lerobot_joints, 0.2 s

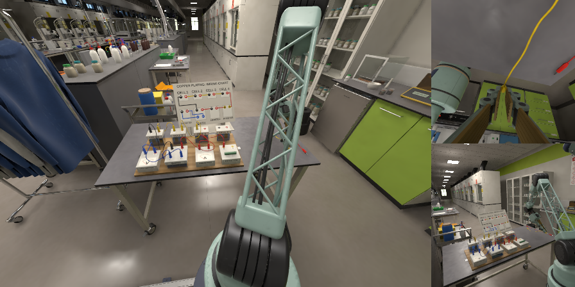R joints 72 42 97 -25 81 -22, 84 -629 119, -57 43 -70, -61 -79 1, 12. Torso joints 25. Base. Camera 31 141 645, 46 -62 -63, -80 -60 0
{"j1.pos": 72.4, "j2.pos": 42.3, "j3.pos": 96.8, "j4.pos": -24.5, "j5.pos": 81.2, "j6.pos": -21.7, "grip.pos": 7, "t1.pos": 24.8, "forward.pos": 0.0, "left.pos": 0.0, "turn_left.pos": 0.0}

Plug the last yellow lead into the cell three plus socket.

{"j1.pos": 70.4, "j2.pos": 35.7, "j3.pos": 103.6, "j4.pos": -22.1, "j5.pos": 74.5, "j6.pos": -23.1, "grip.pos": 0, "t1.pos": 24.7, "forward.pos": 0.1, "left.pos": 0.2, "turn_left.pos": 0.0}
